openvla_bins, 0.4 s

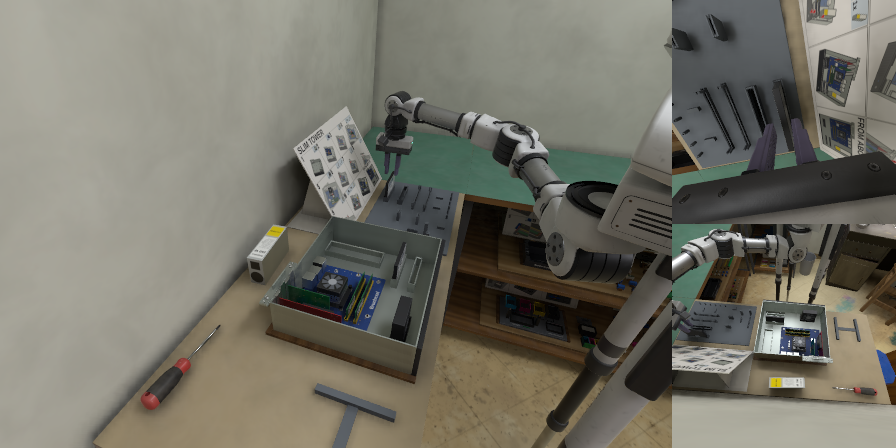R 189 -181 1209, 0 82 57, -93 -20 29, 22. Base. Camera 623, 0 -83 -56

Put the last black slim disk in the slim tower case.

128 141 138 128 128 128 50 128 128 128
